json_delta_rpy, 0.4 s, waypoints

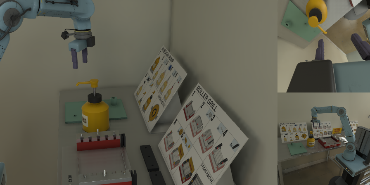R 375 -416 331, 0 0 -100, -86 51 0, 65. Base. Camera -1010 -369 784, 90 -17 -39, -18 -98 1

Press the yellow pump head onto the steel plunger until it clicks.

{"arm": {"position": {"x": -0.2, "y": 0.9, "z": 2.0}, "rotation": {"roll": 0.3, "pitch": 0.1, "yaw": 0.0}, "grip": 1.00}, "base": {"forward": -0.1, "left": 0.0, "turn_left": 0.0}}
